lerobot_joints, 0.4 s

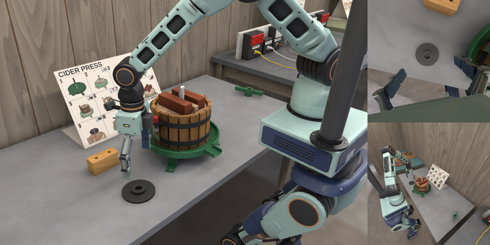R joints -74 46 -26 96 26 45 5, 327 431 111, 0 -2 -100, 53 -85 1, 138. Torso joints 356. Base. Camera -310 859 671, 63 -61 -49, -69 -72 1
{"j1.pos": -74.3, "j2.pos": 45.8, "j3.pos": -25.8, "j4.pos": 95.9, "j5.pos": 25.5, "j6.pos": 45.0, "j7.pos": 4.5, "grip.pos": 100, "t1.pos": 355.9, "forward.pos": 0.0, "left.pos": 0.0, "turn_left.pos": 0.0}

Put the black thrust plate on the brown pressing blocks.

{"j1.pos": -72.3, "j2.pos": 50.5, "j3.pos": -22.9, "j4.pos": 95.5, "j5.pos": 28.0, "j6.pos": 39.8, "j7.pos": 3.9, "grip.pos": 100, "t1.pos": 356.0, "forward.pos": 0.0, "left.pos": 0.2, "turn_left.pos": 0.0}
